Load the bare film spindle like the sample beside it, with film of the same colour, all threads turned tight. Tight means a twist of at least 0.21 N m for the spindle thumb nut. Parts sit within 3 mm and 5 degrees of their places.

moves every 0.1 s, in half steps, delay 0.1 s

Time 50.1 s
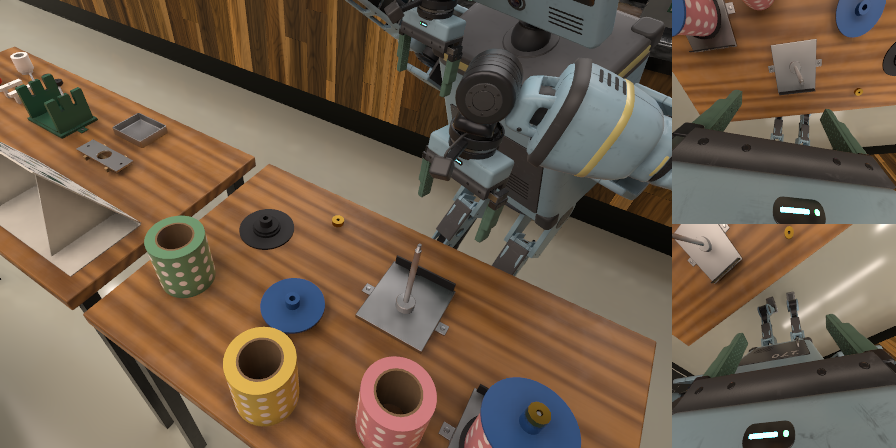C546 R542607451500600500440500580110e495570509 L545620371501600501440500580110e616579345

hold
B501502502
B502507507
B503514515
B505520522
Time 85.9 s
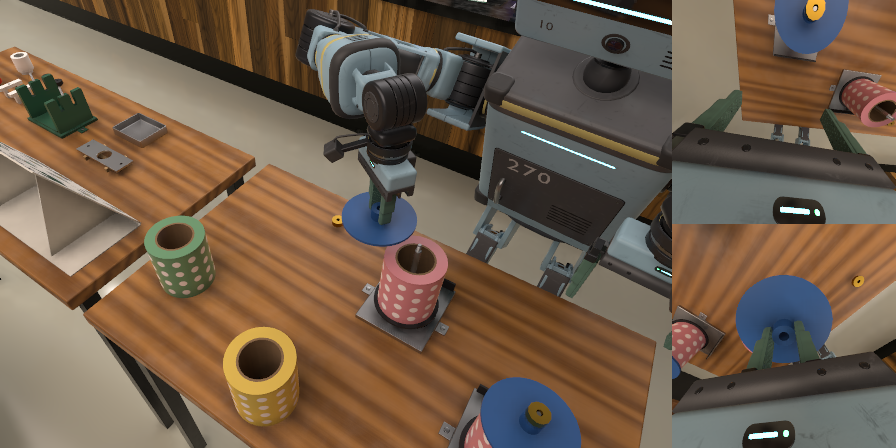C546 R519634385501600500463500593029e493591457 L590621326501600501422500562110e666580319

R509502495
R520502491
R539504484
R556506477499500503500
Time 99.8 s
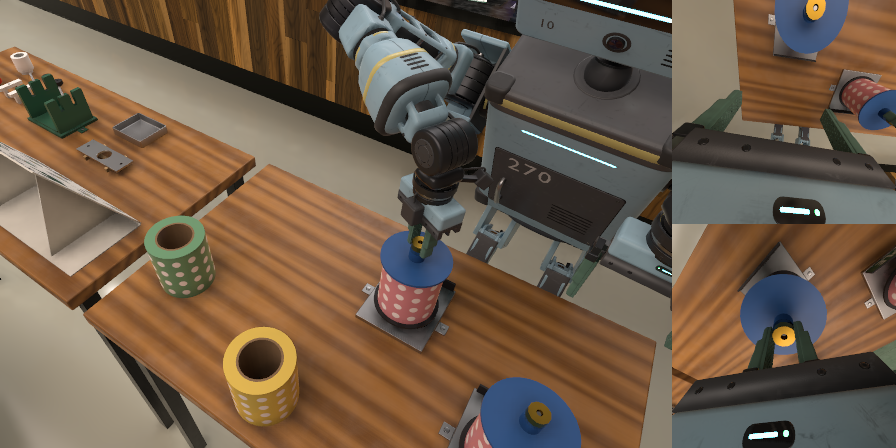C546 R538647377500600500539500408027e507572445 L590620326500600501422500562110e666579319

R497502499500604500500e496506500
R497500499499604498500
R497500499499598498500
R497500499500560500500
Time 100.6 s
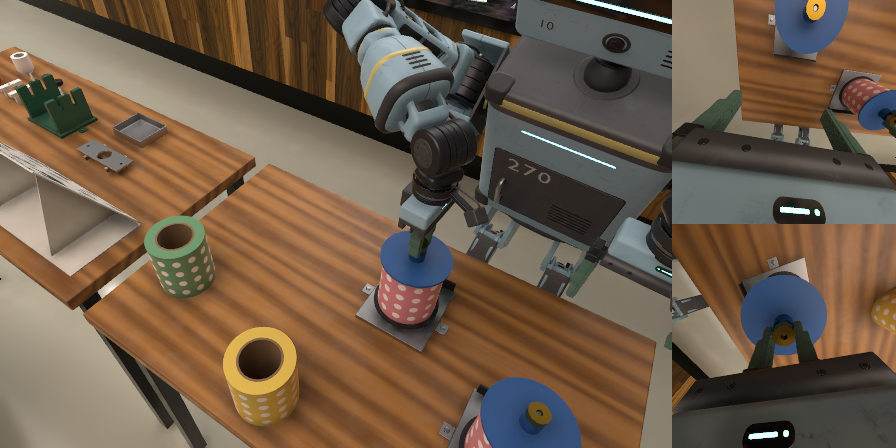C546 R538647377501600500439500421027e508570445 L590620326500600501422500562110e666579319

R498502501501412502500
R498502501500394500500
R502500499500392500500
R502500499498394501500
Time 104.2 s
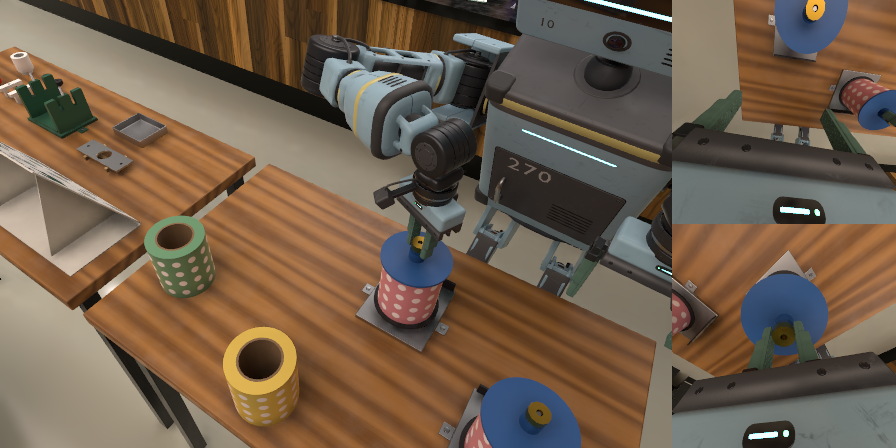C546 R538648377500600500458500591028e496596442 L590620326500600501422500562110e666579319

R500498500500608500500e505480504
R500498500500608500500
R500498500500608500500
R500498500500608500500e506478506
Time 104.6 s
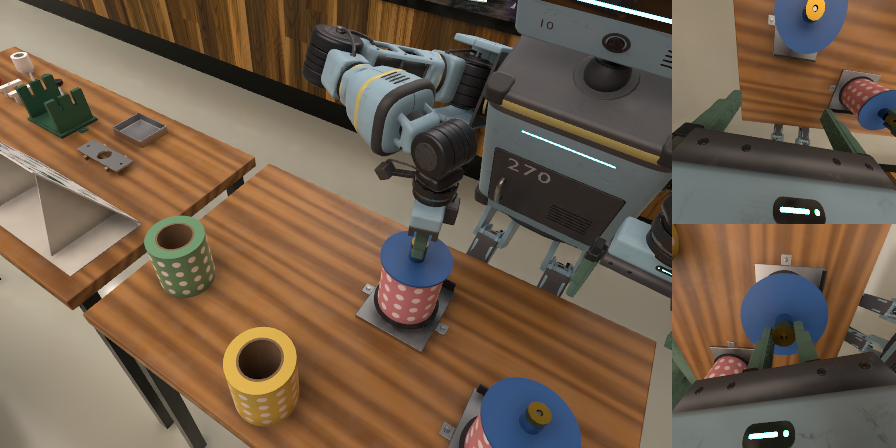C546 R538648377500600500538500593028e497592443 L590620326500600501422500562110e666579319

R500498500500608500500
R500498500500608500500
R500498500499610498500e507478505
R500498500499608498500
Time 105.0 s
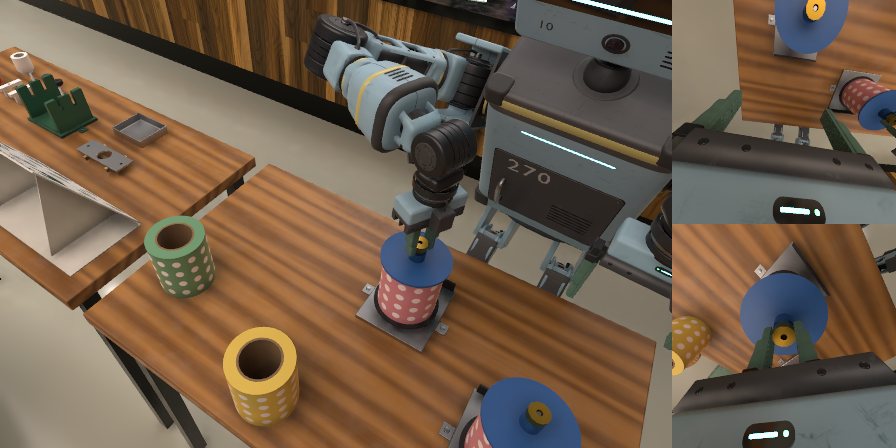C546 R538648377500600500593500536028e498588443 L590620326500600501422500562110e666580319

R500498500500608500500
R500498500500608500500e511474503
R500498500500608500500
R500498500500608500500
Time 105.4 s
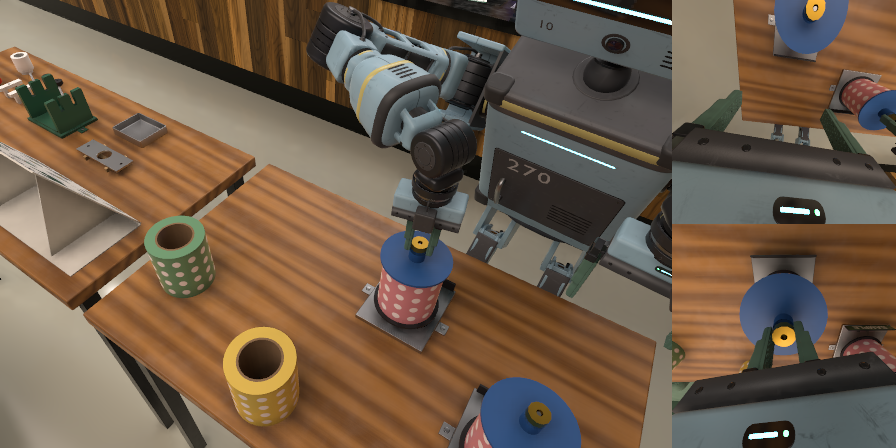C546 R538648377500600500590500457028e500583444 L590620326501600501422500562110e666580319

R500496500500608500500
R500496500499608498500e515472503
R500496500499608498500
R500496500500608500500
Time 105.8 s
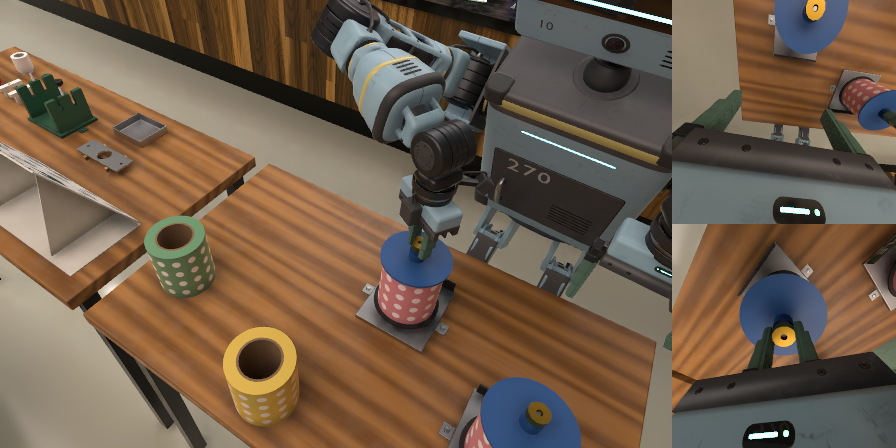C546 R538648377500600500530500405028e503578445 L590621326501600501422500562110e666580319

R500496500500608500500
R500496500500608500500e522468502
R500496500500602500500
R500496500500564500500
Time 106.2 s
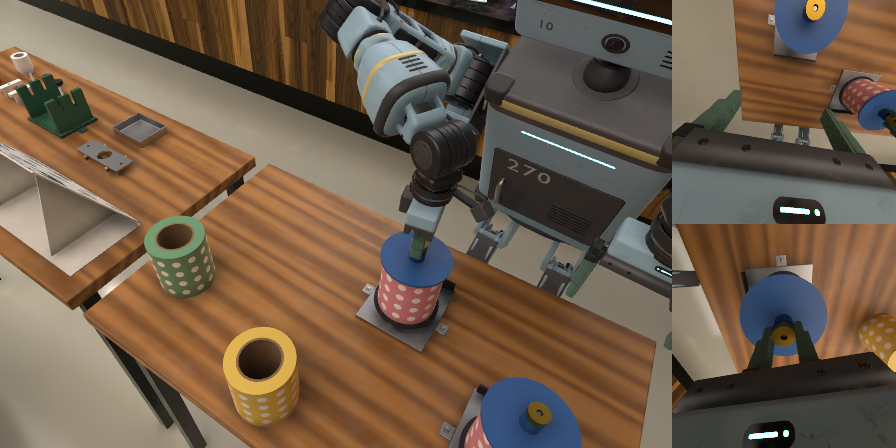C546 R538648377500600500451500413028e507572445 L590620326501600501422500562110e666580319

hold
hold
R499496498500500500500
R499496498500492500513
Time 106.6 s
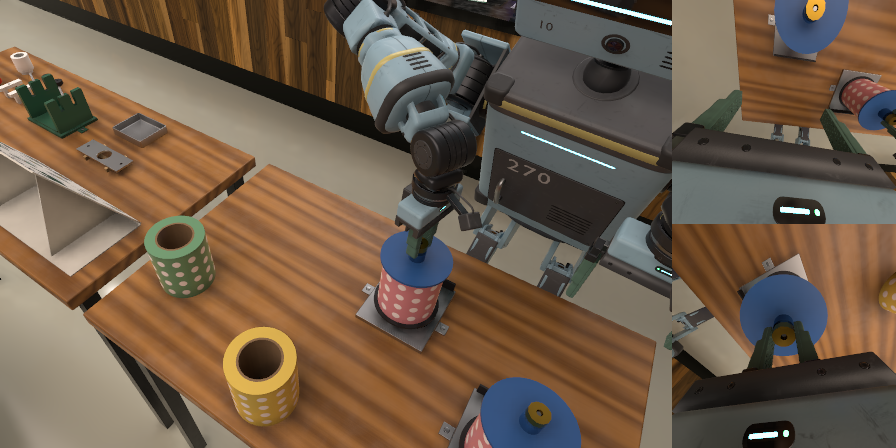C546 R538648377500600500429500430028e508569445 L590620326501600501422500562110e666580319

R500496500500454500500
R500498500500414500500
R498502501500396500500e481526499
R498502501501392502500
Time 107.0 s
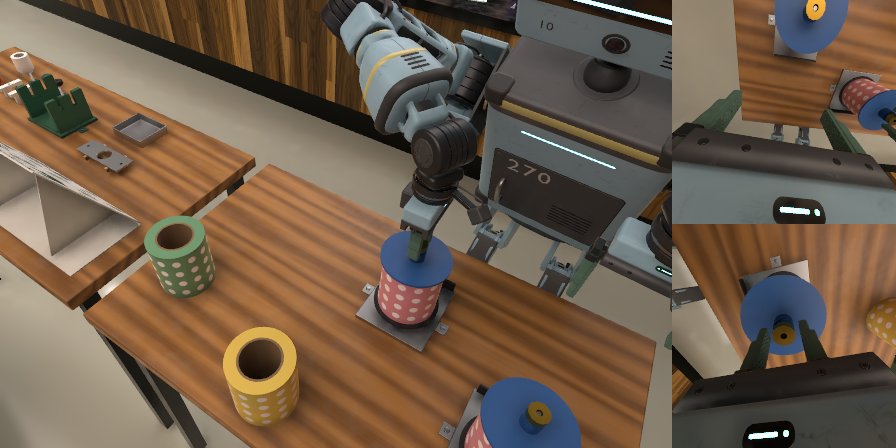C546 R538647377500600500455500410041e506572445 L590620326500600501422500562110e666580319

R500500500501392502500
R501502502500392500500
R500500500500392500500
R500502500500394500500e490520498
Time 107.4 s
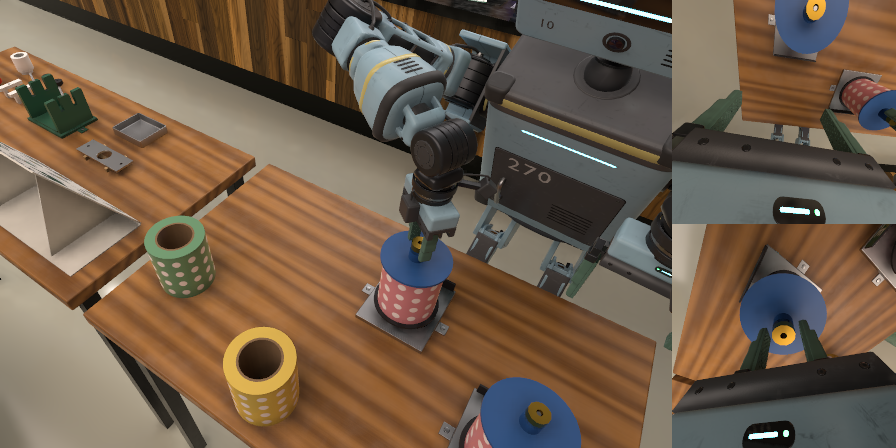C546 R538647377500600500535500406041e502578445 L590621326501600501422500562110e666579319

R500502500500394500500
R501500502500390500500
R500500500500390500500
R500500500498392501500e494518497
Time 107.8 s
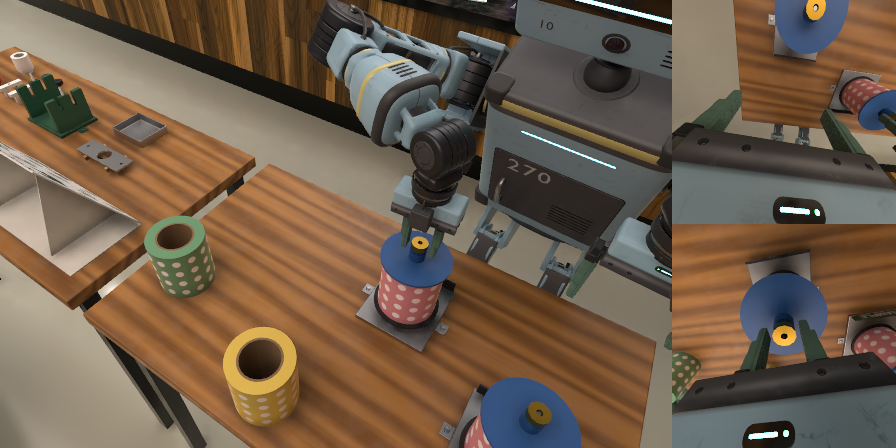C546 R538647377501600500592500461041e500584444 L590620326500600501422500562110e666580319

R500500500498394501500
R500500500501392502500
R500500500500392500500e495516496
R500500500500394500500
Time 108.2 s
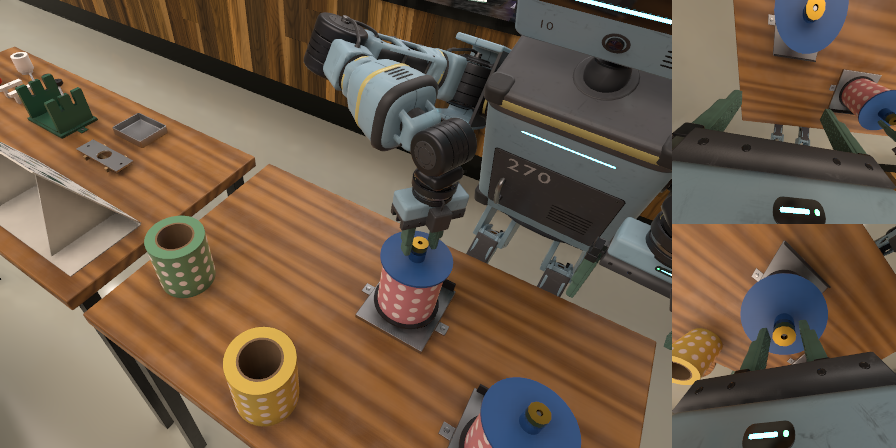C546 R538647377500600500591500541041e498588444 L590620326500600501422500562110e666580319

R500500500500392500500
R500502500500390500500
R500500500500392500500e496514497
R500500500501392502500
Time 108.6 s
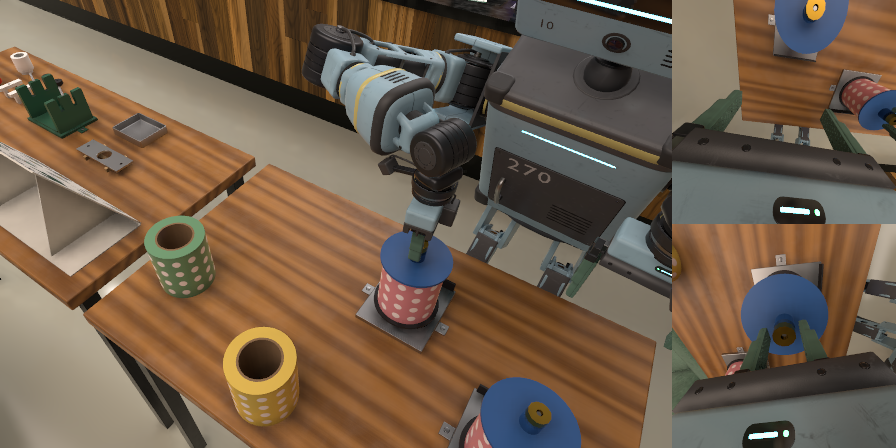C546 R538647377500600500533500595041e497593443 L590621326501600501422500562110e666579319

R502500499500392500500
R502502499500392500500
R500500500500392500500e498514501
R500500500500392500500
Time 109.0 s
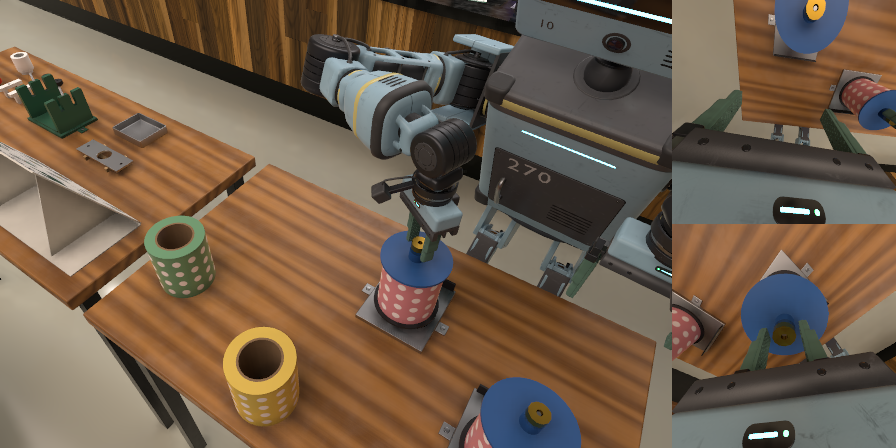C546 R538648377500600500453500588041e496597442 L590620326501600501422500562110e666579319

R500500500500392500500
R500500500500392500500e498514496
R500500500499392503500
R500500500498406501482
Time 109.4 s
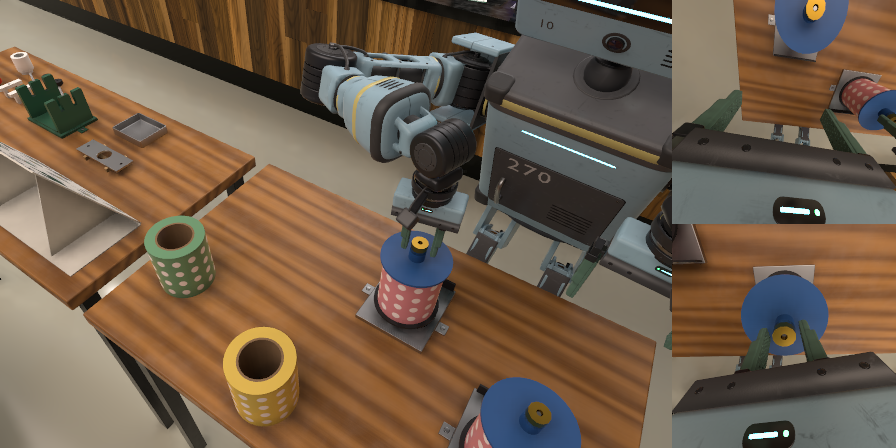C546 R538647377501600500404501527041e495600442 L590620326500600501422500562110e666579319

R501502502500482500500e500500500
R500500500500564500500
R500500500502602499500
R500500500502610499500e502482504
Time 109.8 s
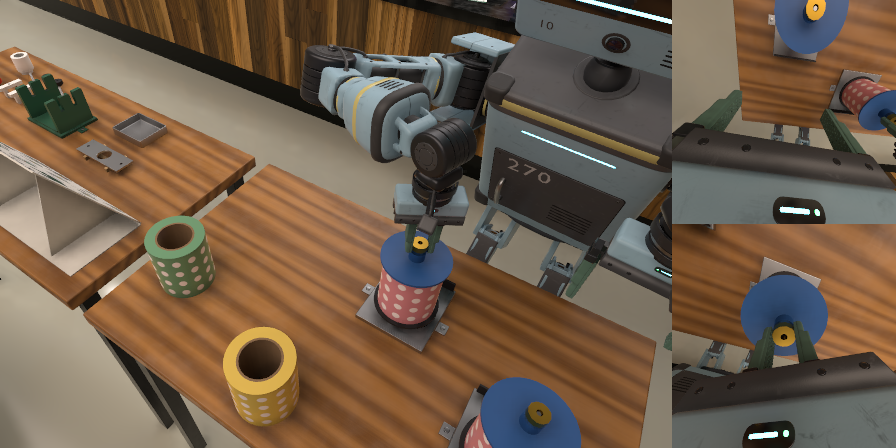C546 R538648377500600499401500511027e495600442 L590621326501600501422500562110e666580319

R500500500500610500494
R500500500500608500500
R500498500500608500500e504484503
R500498500500608500500
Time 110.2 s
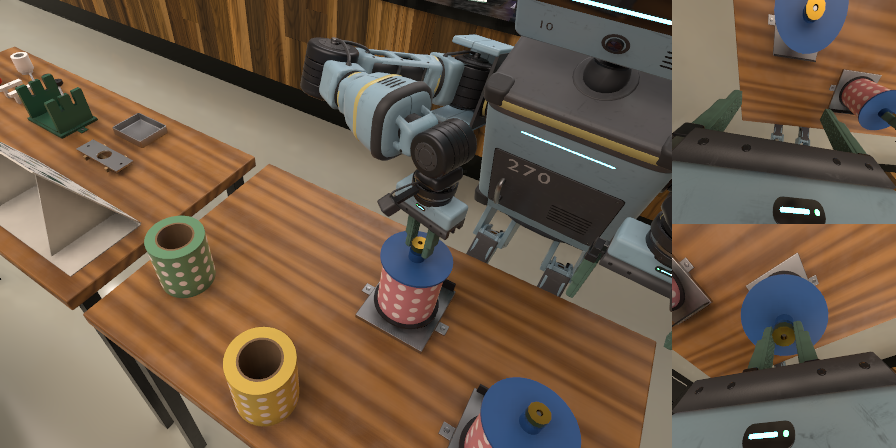C546 R538648377500600500440500580027e496597442 L590620326500600501422500562110e666580319

R500498500500608500500e503482505
R500498500500608500500
R500498500500608500500e505480504
R500498500499608498500
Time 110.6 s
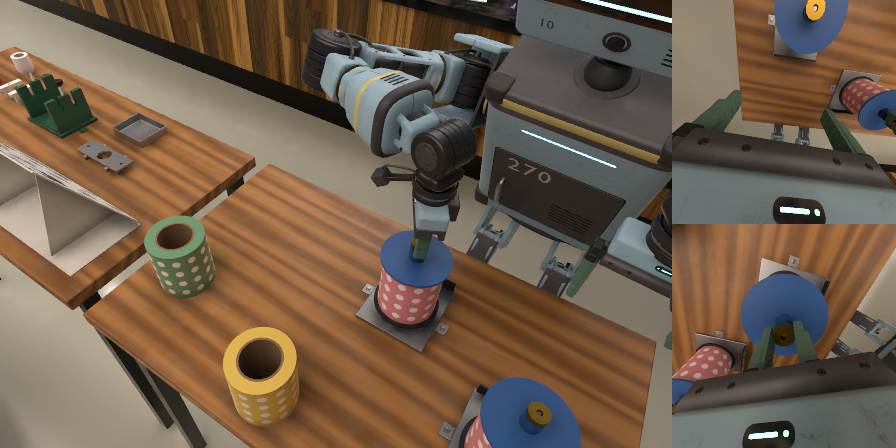C546 R538648377500600500518500598027e497593443 L590620326500600501422500562110e666579319

R500498500499608498500e507476505
R500498500499610498500
R500498500500610500500
R500498500500608500500
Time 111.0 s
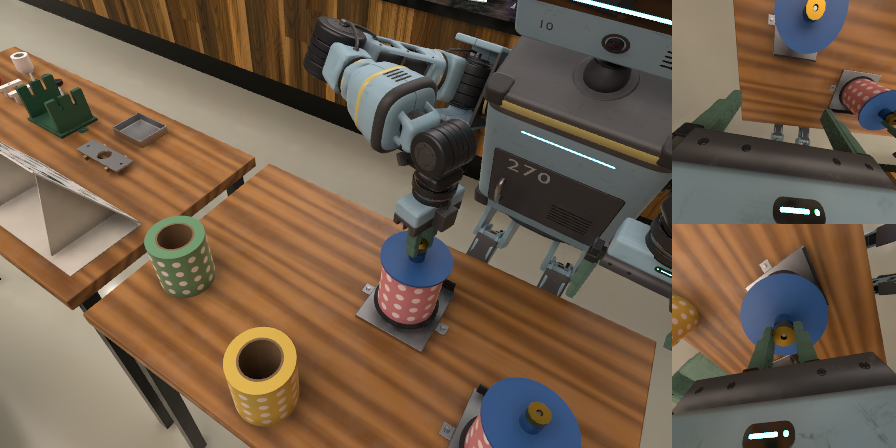C546 R538648377500600500584500554027e498589444 L590621326501600501422500562110e666580319

R500498500500608500500e509474504
R500498500500608500500
R500498500499608498500
R500498500499608498500
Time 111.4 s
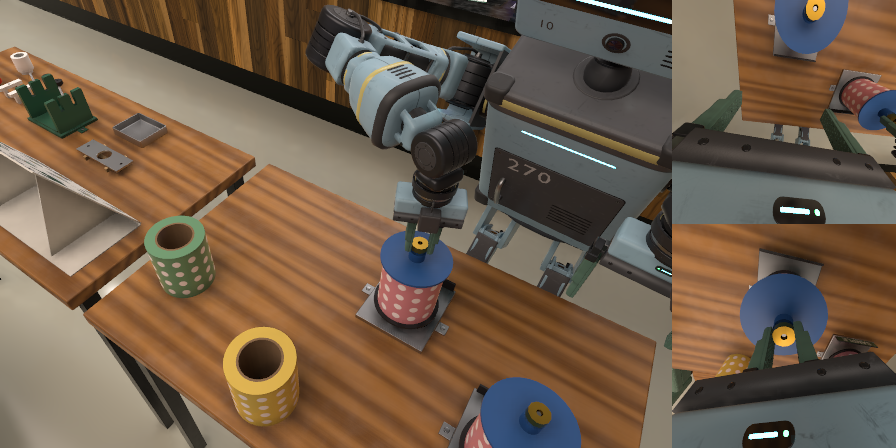C546 R538648377500600500597500476027e500584444 L590620326500600501422500562110e666579319

R500498500500608500500e513474502
R500496500500608500500
R500496500499608498500
R500496500499608498500e517470502
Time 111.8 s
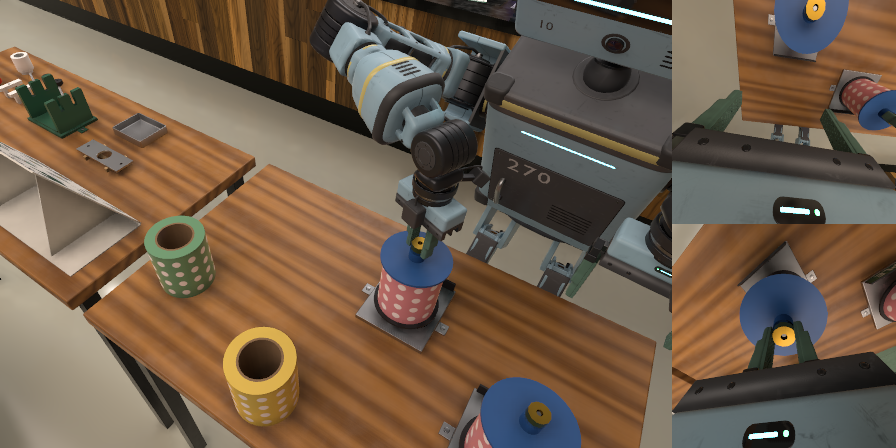C546 R538648377500600500549500413027e502580444 L590621326501600501422500562110e666580319

R500496500500610500500
R500496500500608500500
R500496500500608500500
R498496501500602500500
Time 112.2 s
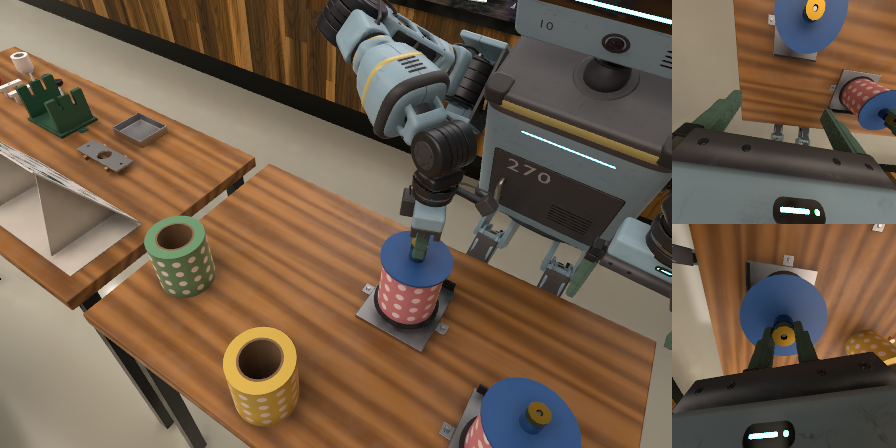C546 R538648377500600500470500405027e505574445 L590620326501600501422500562110e666580319

R498496501500564500500
hold
hold
hold
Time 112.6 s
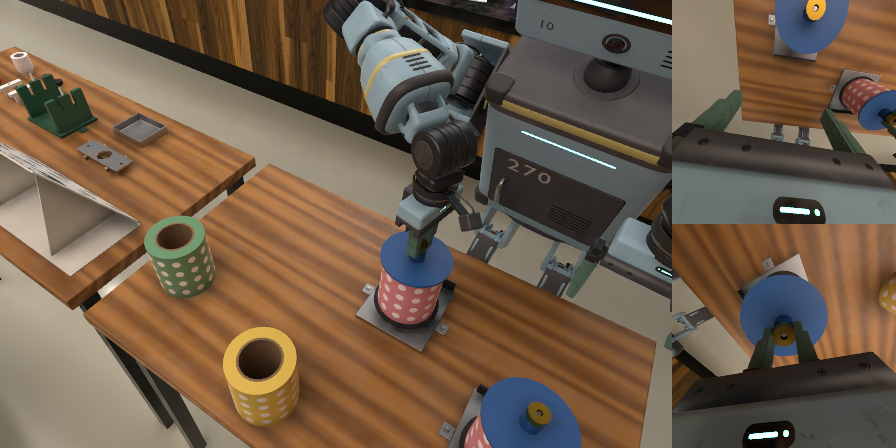C546 R538648377500600500429500430027e508570445 L590620326501600501422500562110e666580319

R500496500500454500514e495506503
R500496500500408500500
R498500501500392500500
R498502501500394500500
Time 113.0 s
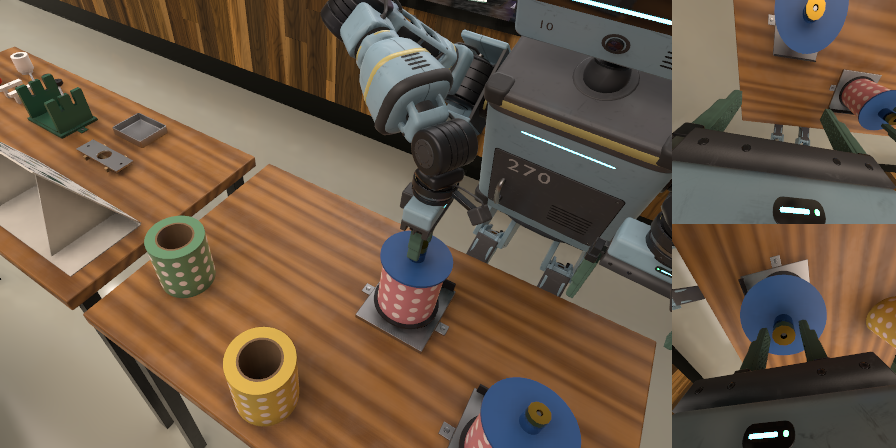C546 R538647377500600500456500410041e506572445 L590621326501600501422500562110e666580319

R500502500500394500500e486524499
R502500499500392500500
R503500501501390502500
R500500500498392501500
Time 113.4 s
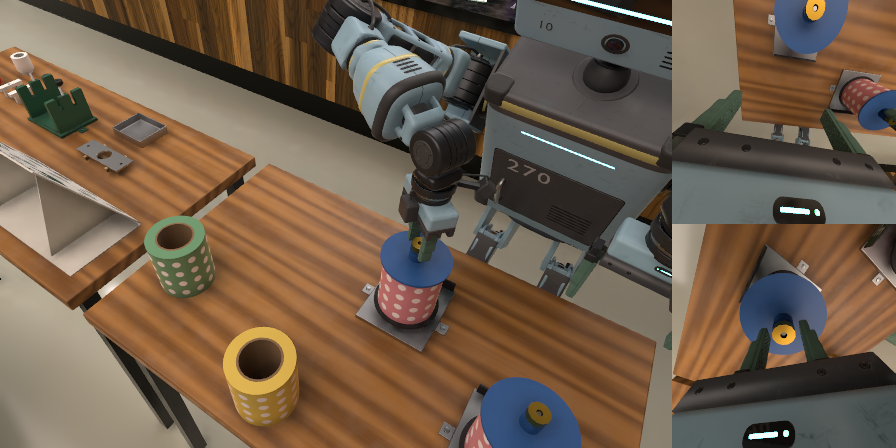C546 R538647377500600500544500410041e502580444 L590620326500600501422500562110e666580319

R500500500500392500500e488522499
R498502501501392502500
R500502500500392500500
R500500500500392500500e492520498
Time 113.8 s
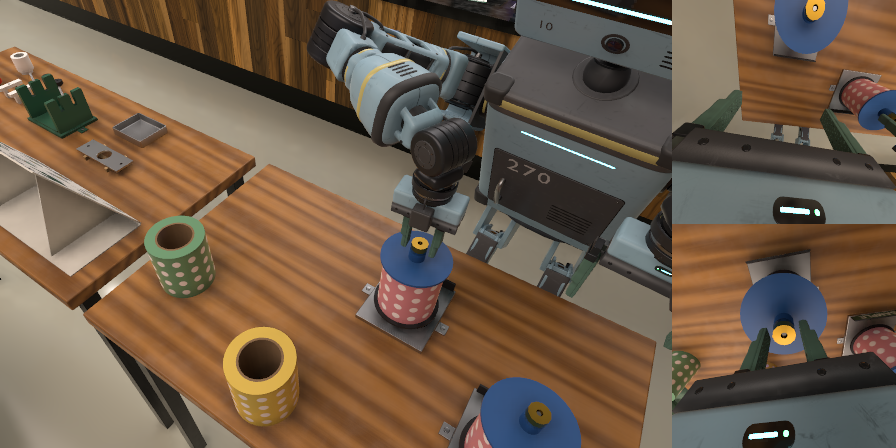C546 R538647377500600500592500462041e500584444 L590620326500600501422500562110e666580319

R500500500500392500500
R500500500500392500500
R500500500500392500500e493518499
R500500500500392500500
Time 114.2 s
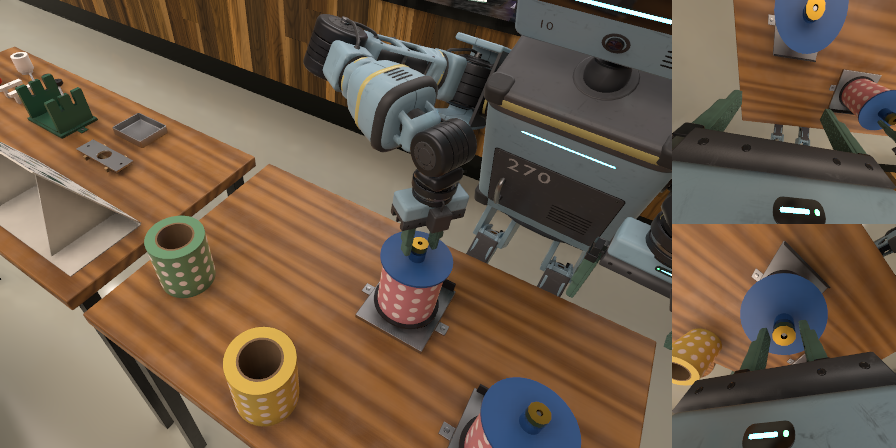C546 R538648377500600500591500541041e498589444 L590620326501600501422500562110e666580319

R500500500500392500500
R500500500500392500500e495518496
R500500500500392500500
R500500500498392501500e498512496
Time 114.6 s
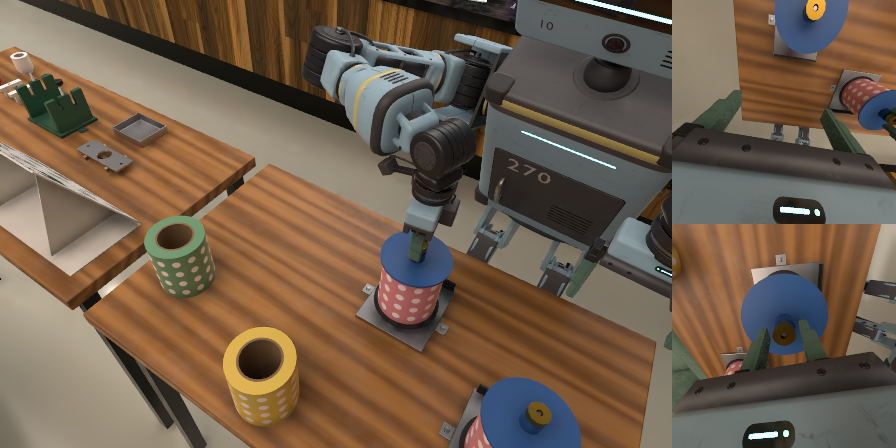C546 R538647377501600500532500595041e497593443 L590620326501600501422500562110e666579319

R500502500500392500500
R500500500500392500500
R502500499500392500500
R500500500501390502500e498510496
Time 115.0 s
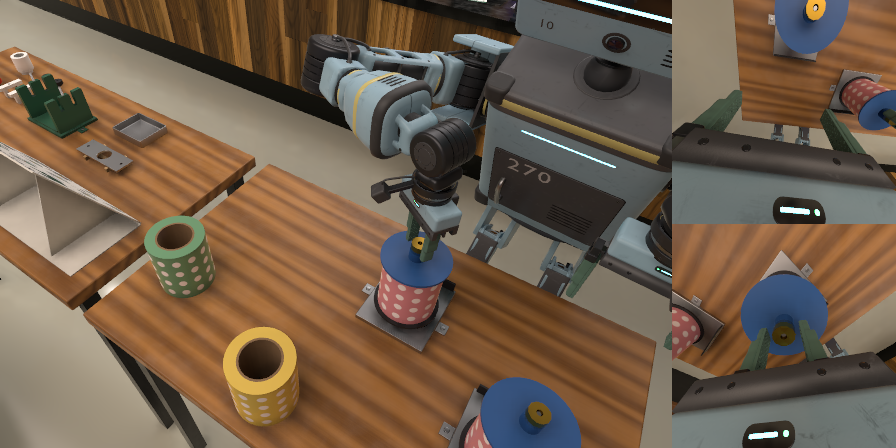C546 R538647377501600500453500588041e496597442 L590620326501600501422500562110e666579319

R500500500501390502500
R502500499500392500500
R500500500500394500500e497512499
R500500500500408500482
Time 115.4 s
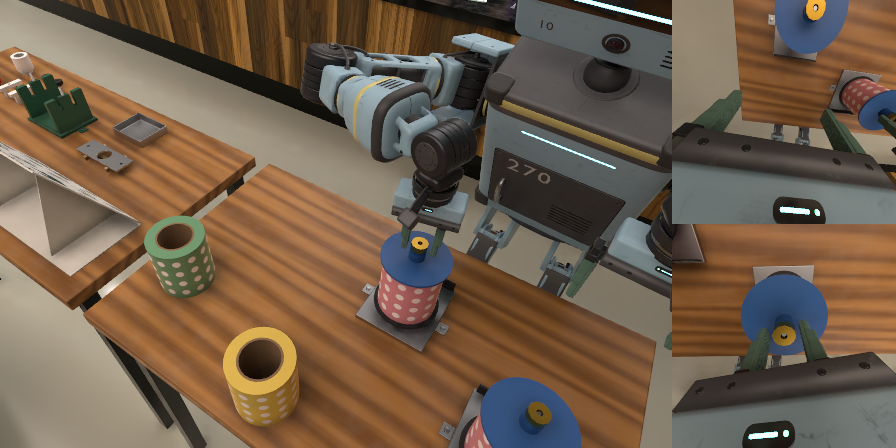C546 R538647377500600500403500526041e495600441 L590620326500600501422500562110e666580319

R500500500500482500500
R500502500500562500500
R500500500500602500500e501482506
R500500500500608500500
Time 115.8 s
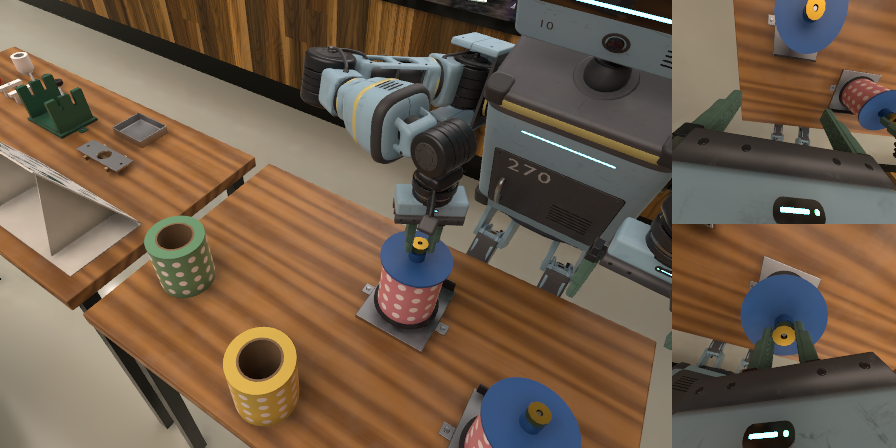C546 R538647377500600500401500511028e495601441 L590620326501600501422500562110e666580319

R500500500500610500492
R500500500500608500500e501486502
R500500500500608500500
R500500500500610500504e505480504
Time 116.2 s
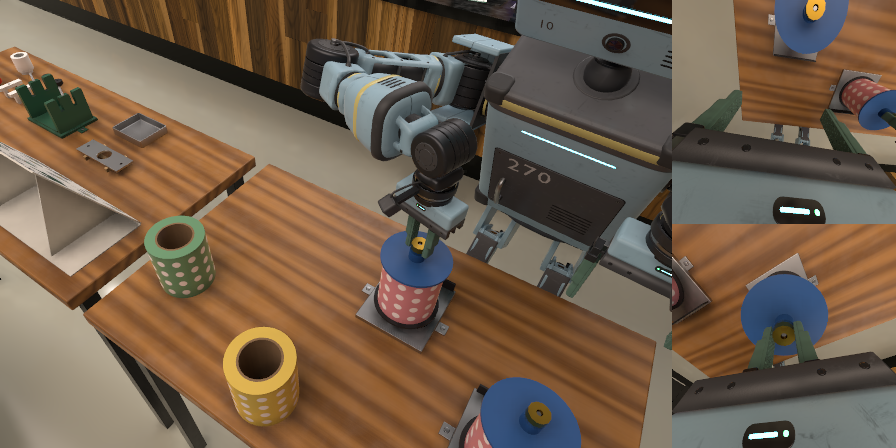C546 R538648377500600500439500580027e496597442 L590620326501600501422500562110e666579319

R500500500500608500500
R500500500499608498500
R500498500499610498500e506478503
R500498500500608500500
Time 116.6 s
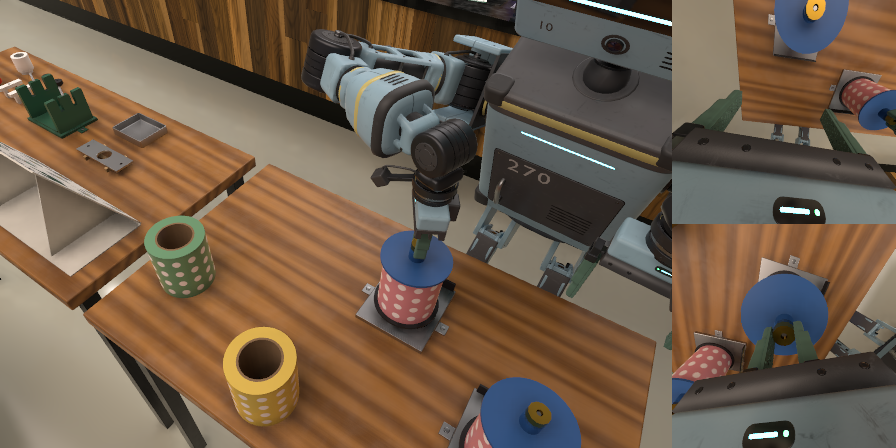C546 R538648377500600500517500599027e497594443 L590620326500600501422500562110e666580319

R500498500500608500500
R500498500500608500500
R500498500500608500500e506480503
R500498500500608500500
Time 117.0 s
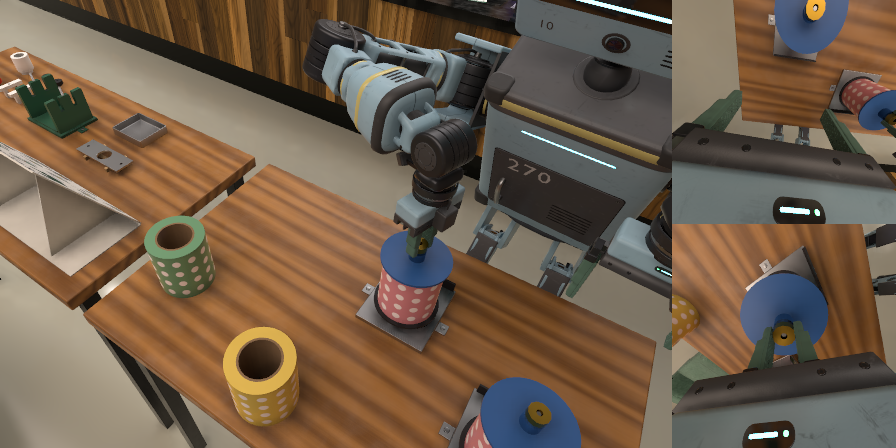C546 R538648377500600500584500555027e498590443 L590621326501600501422500562110e666580319

R500498500500608500500e510476502
R500498500500608500500
R500498500499608498500
R500498500499608498500e510474506
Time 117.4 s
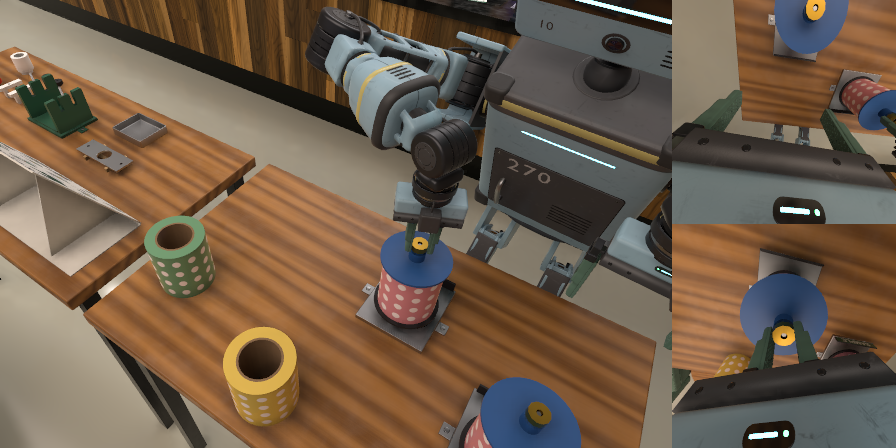C546 R538648377500600500597500477027e499585444 L590620326501600501422500562110e666580319

R500498500500608500500
R500498500500608500500
R500498500500608500500
R500498500500608500500e515472503
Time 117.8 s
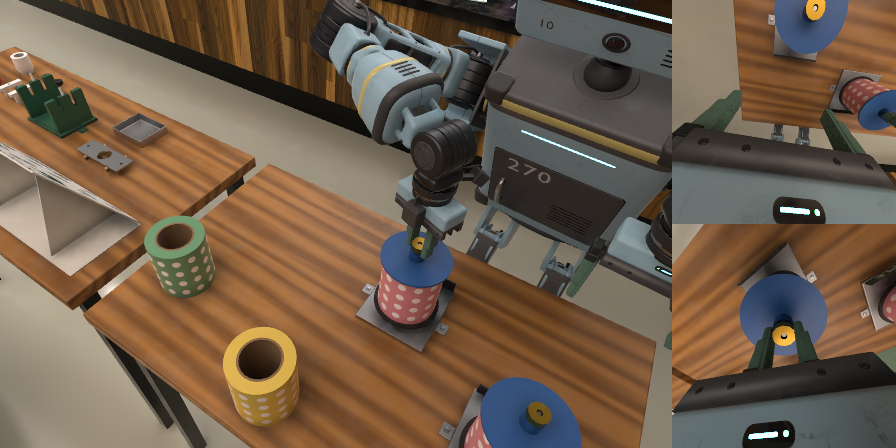C546 R538648377500600500550500413027e502580444 L590620326501600501422500562110e666579319

R500496500500608500500
R500496500500610500500
R500496500500610500500
R500496500499600498500e520468503
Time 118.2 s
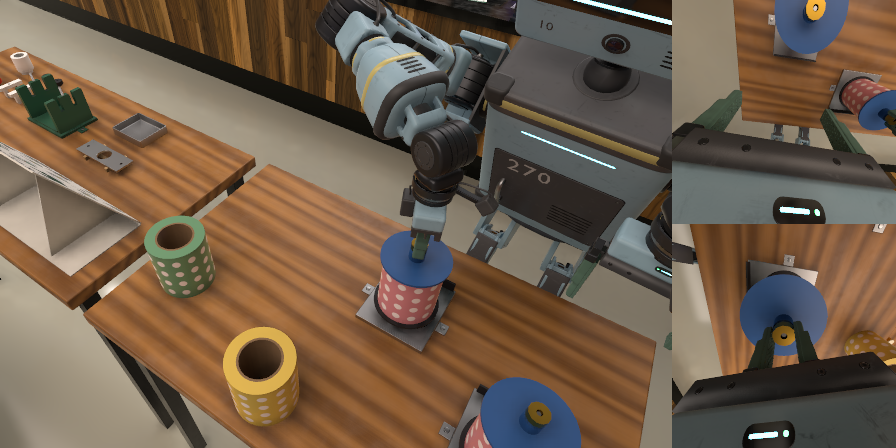C546 R538648377500600500470500404027e505574445 L590620326501600501422500562110e666580319

R500496500500562500500
R500496500500522500500
hold
hold
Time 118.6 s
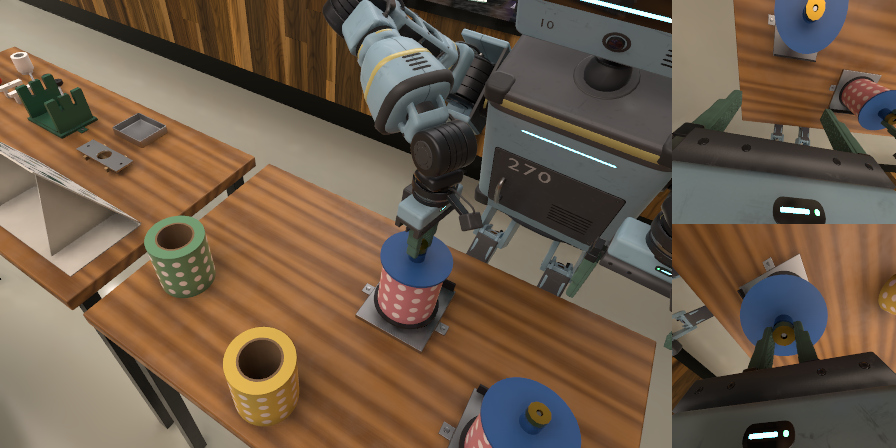C546 R538648377500600500429500429027e508570445 L590620326501600501422500562110e666579319

hold
hold
R498494501
R498492501
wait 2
R500492500498456501514
R500492500498410501500
